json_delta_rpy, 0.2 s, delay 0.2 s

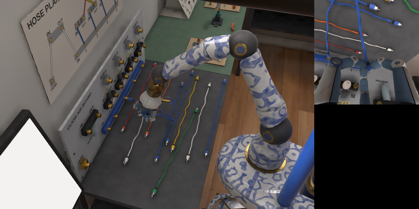R 575 82 972, 26 10 -96, -4 99 10, 7, tips 0 -10 130, 7 12 131, -9 -3 129. Base. Camera 30 853 2029, 37 -58 -72, -85 -52 -1

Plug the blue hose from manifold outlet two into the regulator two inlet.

{"arm": {"position": {"x": 22.0, "y": -43.4, "z": 15.5}, "rotation": {"roll": -1.3, "pitch": -0.1, "yaw": -11.8}, "grip": 0.00, "index": {"index_x": 0.7, "index_y": -1.3, "index_z": 0.6}}}
